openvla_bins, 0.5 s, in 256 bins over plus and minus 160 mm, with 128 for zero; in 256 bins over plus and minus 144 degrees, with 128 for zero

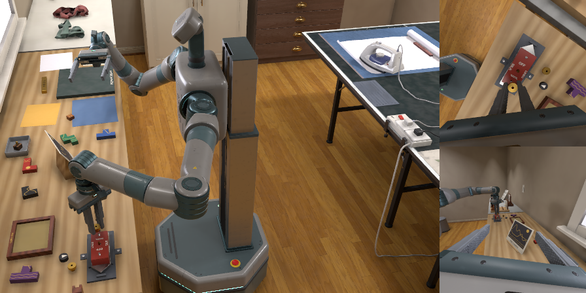R -555 -288 1996, -5 75 -66, -99 4 12, 128. L -405 265 1561, -1 81 58, -62 45 -64, 24. Base. Camera 2016, 1 -81 -58

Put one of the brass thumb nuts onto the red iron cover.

128 128 128 128 128 128 255 128 129 130 128 128 128 29 128 128 128
